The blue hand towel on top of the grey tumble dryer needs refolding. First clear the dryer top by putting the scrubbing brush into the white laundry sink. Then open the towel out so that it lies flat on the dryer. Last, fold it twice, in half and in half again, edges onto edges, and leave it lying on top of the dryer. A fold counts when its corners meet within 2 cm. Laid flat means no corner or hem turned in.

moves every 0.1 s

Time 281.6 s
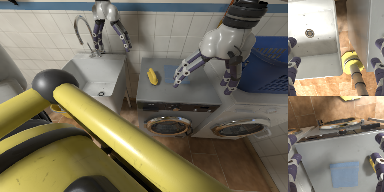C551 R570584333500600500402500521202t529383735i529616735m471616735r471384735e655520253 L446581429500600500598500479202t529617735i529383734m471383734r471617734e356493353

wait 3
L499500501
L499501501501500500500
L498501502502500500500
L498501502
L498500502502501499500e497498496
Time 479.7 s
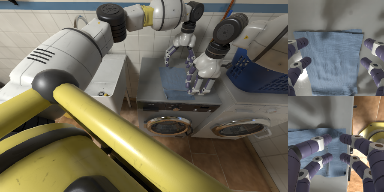C551 R582618357501600505493505400020t529477734i529522735m471523735r471478735e654537260 L573619431499600501600501491144t529586735i529416734m471416734r471585735e466538384

R480504508505500500500 L498505495t500496500i500506500m500511500r500488500
R481505508505499500500 L498505495500499499500t500495500i500506500m500506500r500495500
R480505509505499500500 L498506495t500492500i500504500m500503500r500495500
R481506508505500500500 L498507496499499500500t500491500
R484509507505500500500 L499509496t500496500i500511500m500511500r500489500
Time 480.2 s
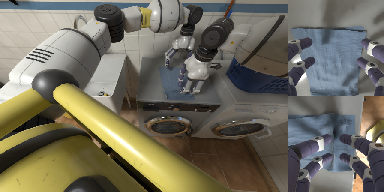C551 R571620362502599514494514401020t529477734i529522735m471523735r471478735e650538264 L573622428500600501600500492125t529576735i529426734m471426734r471574735e463539385

R490513505 L499511497t500498500i500501500m500501500r500499500
R495515502502500501500 L499513498t500498500i500506500m500506500r500494500
R498516501 L500514500t500498500i500496500m500495500r500504500
R500515500 L500513500
R500513500 L500511500
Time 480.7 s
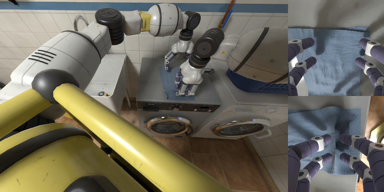C551 R568628363502599517494517402020t529477734i529522735m471523735r471478735e650542265 L572629428500600500600500492118t529573735i529429734m471429734r471571735e462542386

R500509500 L500509500
hold
hold
L500500500
hold
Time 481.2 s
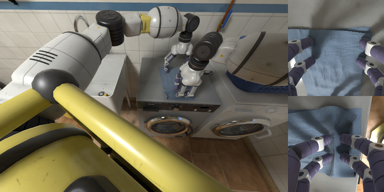C551 R568631363501598517494517402020t529477734i529522735m471523735r471478735e650543265 L572632428500600500600500492120t529573735i529428734m471427734r471572735e462543387

hold
R500501500
hold
R500502500 L500501500
L500502500
R500502500 L500502500
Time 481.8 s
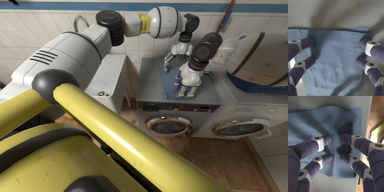C551 R568631363501598517494517402020t529477734i529522735m471523735r471478735e650543265 L572632428500600500600500492120t529573735i529428734m471427734r471572735e462543387

L500502500
R500501500
R500501500
Li500500501r500501500
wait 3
R500501499i500501500 L500501500500499500500i500499500r500501500
R500501497 L500501501
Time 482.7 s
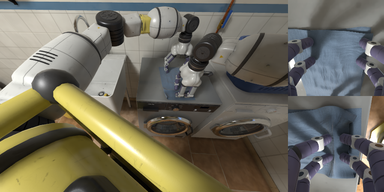C551 R568632363501598517494517402019t529477734i529522734m471522734r471478735e650544265 L572632428500600500600500492120t529573735i529428735m471427734r471572735e462544387

R500501496 L500502501500498500500
R500501496 L500502502500497500500r500501500
R500501495m500502501 L500501502500497500500
R500501495i500502501 L500501502500498500500r500501500
R499501495m500503501 L500501502500498500500
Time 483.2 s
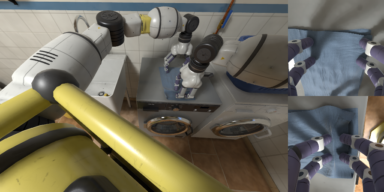C551 R568632361501598518494518402019t529477734i529522734m471521734r471476735e652543264 L572632428500600500600500496120t529573735i529428735m471427734r471573734e462544387

R499502495 L500502502500497500500
R500502495m500504501 L500502502500497500500
R500501494i500503501r500502499 L500501502500498500500i500498500
R500501494m500505502 L500501502500498500500
R500502494i500504501r500503499 L500501502500497499500
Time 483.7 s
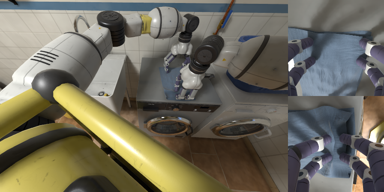C551 R568632358501598518494518402019t529477735i529522734m471522734r471476735e653543263 L572632429500600500600500501120t529573735i529428734m471427734r471573734e463544386

R500502495r500503499 L500501502
R500502495t500501500m500505502 L499502502500498500500
R500502496
Ri500504501r500503499
Rr500503499 Li500498500
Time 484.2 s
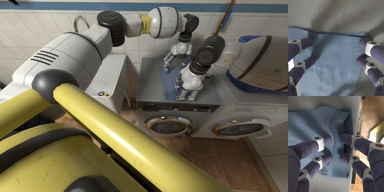C551 R568632357501598518494518402020t529477735i529523734m471522735r471477734e654543262 L572632430500600500600500504120t529573735i529428734m471427734r471573734e463544386

Rt501501500m500505501
R500500500500500500500t501498500i500507501m500509501r500499499
R500498500t501493500i500513502m500514501r500493500
R500495499499500500500t500491500i500513501m500514501r500491500 Li500497501r500500501
R500490500498500500500t500492499r500492500
R501486504497500500500t500497500i500501500m500503500r500496500 L500501501
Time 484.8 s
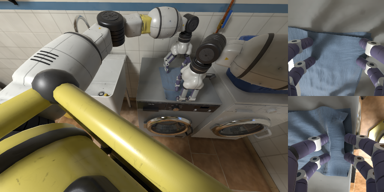C551 R568629357501599517494517402042t530468735i529536736m471537736r471470734e653542262 L572632430500600500600500504121t529573735i529427735m471427734r471573735e463544386

R502486509495500500500i500498499m500498499r500499500 L500502501
R503488512492500500500t499507499i500489497m500489497r500508498
R503490514491500501500t499502500i500496499m500496499r500501500 Li500499500
R503492514491500501500t500504499i500493498m500493498r500505499 Lr500500499
R503495510494500500500t500498501i500501501m500500501r500497502
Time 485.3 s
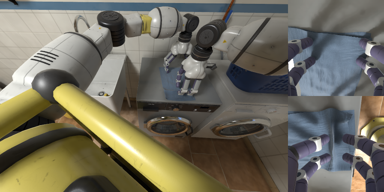C551 R569623362499600503494503400032t529471734i529529734m471530734r471472733e645541269 L572632430500600500600500504121t529573735i529426735m471427734r471573735e463544386

R501496507497500499500r500498501
R501498503499500499500
Li500500499
Ri500501500 Lr500501500
hold
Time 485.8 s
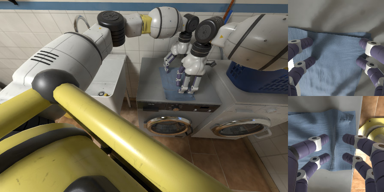C551 R570622363500600499494499400034t529470735i529530734m471530735r471470734e642540271 L572632430500600500600500504121t529573735i529426734m471427734r471573734e463544386

hold
R501503502
R502507503 Li500500501
R503513504501501500500
R504516505 Li500501501r500500501
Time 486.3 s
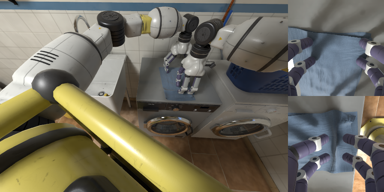C551 R571625364500600500494500400035t529470735i529530734m471530735r471470734e642542271 L572632430500600500600500504121t529573735i529427734m471427734r471573734e463544386

R504516503
R502513502
R500510501
R500508501 Lr500501500
R500504500
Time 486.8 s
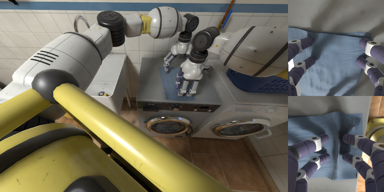C551 R572631366500600500493500400035t529470735i529530734m471530735r471470734e643545271 L572632430500600500600500504121t529573735i529427735m471427734r471573735e463544386

hold
R500500500 Li500501500
hold
hold
R500502500
R500503500
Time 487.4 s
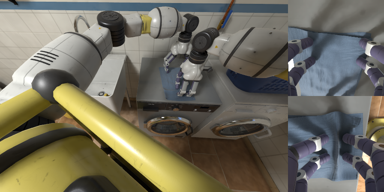C551 R571632365500600500493500400035t529470735i529530734m471530735r471470734e643546271 L572632430500600500600500504120t529573735i529427735m471427734r471573735e463544386

R500504500
R501504500
hold
R501504501
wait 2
R500504500t500494499i500506500m500506500r500493500
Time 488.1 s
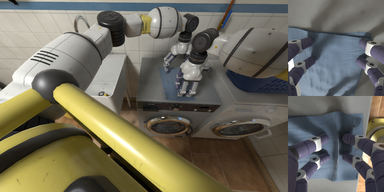C551 R572632365500600500493500400035t529470735i529530734m471530734r471470734e643546272 L572632430500600500600500504120t529573735i529427735m471427734r471573735e463544386

Rt500479499i500521500m500520500r500479500
Rt500472499i500528500m500528499r500471499 Li500501500
R501504499t500474500i500529501m500529500r500472500
Rt500492500i500522500m500522499r500480499
Rt500504501i500516501m500514500r500493500
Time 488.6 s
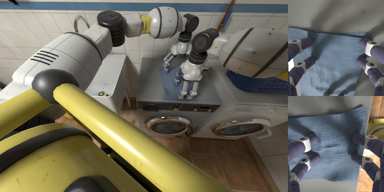C551 R572633366500600500493500400090t529441734i529557733m471558733r471439733e643546271 L572632430500600500600500504120t529573735i529427734m471427734r471573735e463544386

Rt500508501m500509501r500501501
R500504499t500502500i500504501m500503501r500501501
Rt500511498i500481499m500480499r500519499 Lr500500499
Rt500520495i500464494m500462494r500533494
Rt500525494i500458491m500458491r500540491
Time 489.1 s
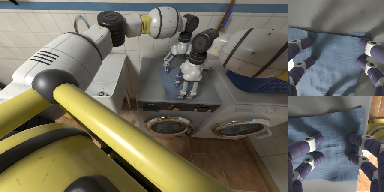C551 R572633365500600500493500400052t529460731i529537731m471538731r471461731e643546271 L572632430500600500600500504120t529573735i529427734m471427734r471573734e463544386

R500504500t500493502i500506502m500506502r500495502
R500502500i500523506m500524506
R500502499t500478505i500526506m500529507 Lr500500501
Rt500486502i500518503m500519503r500486502
R500506498t500492501i500514503m500516503r500489502
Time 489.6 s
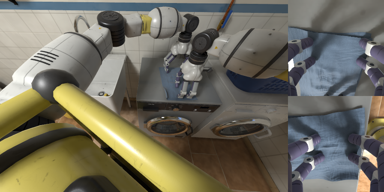C551 R572633365500600500493500400073t529447735i529546733m471549734r471452734e643546271 L572632430500600500600500504120t529573735i529428734m471427734r471573734e463544386

Ri500515503m500515503r500489502
R500505498i500514502m500513502r500491501
R500505497t500500501i500513502r500496500
Rt500503500i500511502 Li500500501
Rt500505499
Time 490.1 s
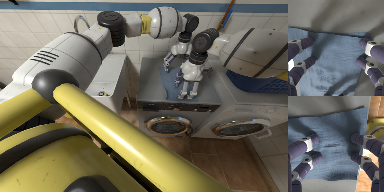C551 R572632365500600500493500400082t529444735i529552734m471555735r471448734e643546271 L572632430500600500600500504120t529573735i529427735m471427734r471573735e463544386

R500505498t500505499m500507501
R500504497m500506501
Rm500505501
hold
Rm500504501
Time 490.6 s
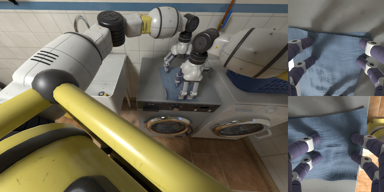C551 R572632364500600500493500400079t529448735i529553735m471556735r471445735e643546271 L572632430500600500600500504120t529573735i529427735m471427734r471573735e463544386

Ri500508501m500502501r500501500
Rr500503500 Li500500499
Rm500501500
Ri500507501m500501500r500503500
Rm500499500
hold
Rm500498500
Ri500506501 Li500500501
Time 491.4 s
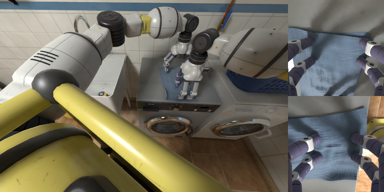C551 R572632364500600500493499400079t529448735i529553735m471555735r471448735e643546271 L572632430500600500600500504120t529573735i529427734m471427734r471573735e463544386

Rm500497500 L500502501500499500500
L500502502500498500500
Ri500506501m500496499 L500502503500498500500
Rr500502499 L500502503500498500500
Ri500506501m500496499 L500502503500497500500
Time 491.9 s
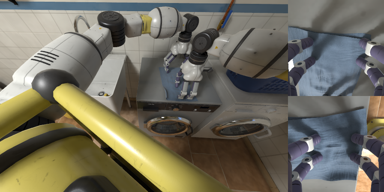C551 R572632364500600500493500400079t529448735i529553735m471552734r471448734e643546271 L572632430500600500600500506120t529573735i529428735m471427734r471572735e464544386

L500502504501497500500
R500504499501500500500i500505501m500498500r500499500 L500502504501497500500
L500502504r500502500
L499502505500497500500
L499502504500497500500i500499500
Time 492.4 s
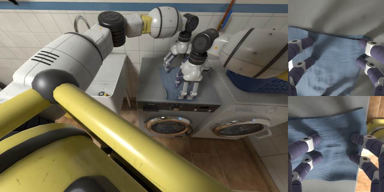C551 R572632364501600500494500400078t529448735i529552734m471551734r471448734e643546271 L572632432500600500599500511119t529573735i529428735m471427734r471573734e464544386

Rm500499501
Rm500500501
hold
L500502501
Ri500505502 Li500498500
R500500499 L500498501
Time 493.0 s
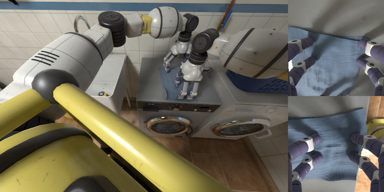C551 R572632364500600500494500400078t529448735i529552735m471551735r471448734e643546271 L573632432500600500599500511120t529573735i529428735m471427734r471573734e464544386

R500496499 L500494501
R500491499m500501500 L500489501
R501486497501500500500i500502500 L500485499i500500499
R504483491503500500500i500497499 L500482496500502500500i500501500r500499500
R508482484505500500500i500496499 L501482492500504500500
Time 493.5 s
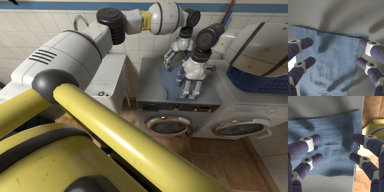C551 R573626361501600503494503400081t529448735i529555736m471552735r471448734e646543268 L573625431500600500600500509120t529573735i529427734m471427734r471573735e464541385

R512482478507500500500i500496499 L502482489500505500500
R513482476507500500500 L502483488500505500500
R512484476506500501500 L502485489500505500500
R511487478505500501500 L502486491499505500500
R509490484503500500500 L501490493
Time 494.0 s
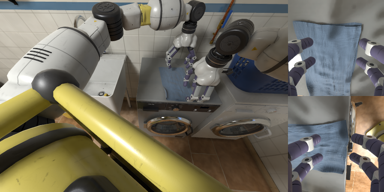C551 R579617350501598518493518402078t529448735i529552735m471552735r471448734e661537253 L573616425501600501600499500120t529573735i529427735m471427734r471573735e461536385

R506493491501500500500 L500494495499502501500
R502497497
hold
R500501500 L501500500
hold
